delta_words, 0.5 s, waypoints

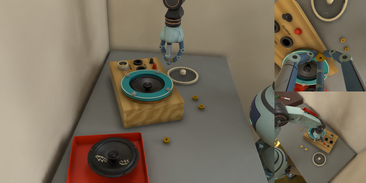R 138 513 961, 1 100 0, 66 0 -75, 19, tips 0 -17 146, 15 8 146, -15 9 146. Base. Camera 688, 0 58 82, 100 -1 0

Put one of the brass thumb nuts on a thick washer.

R left 48 down 1 near 9 ccw 6 tipleft 1 close 15t500509496i488495495m512493494 B500500500
